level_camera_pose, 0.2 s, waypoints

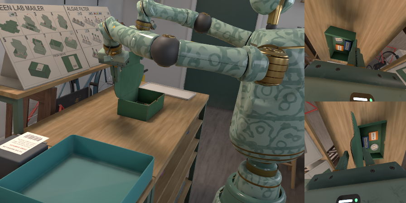R -43 244 1355, -12 99 5, 94 13 -32, 41. L -111 313 1171, 12 94 32, -95 1 33, 2. Base. Camera 1321, 4 32 95, 99 -11 0
R489561589488599505594513468041 L472578543512594532405501533002 B500500500

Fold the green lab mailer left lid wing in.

R489565589488599505594513469041 L472578543512594532405501533000
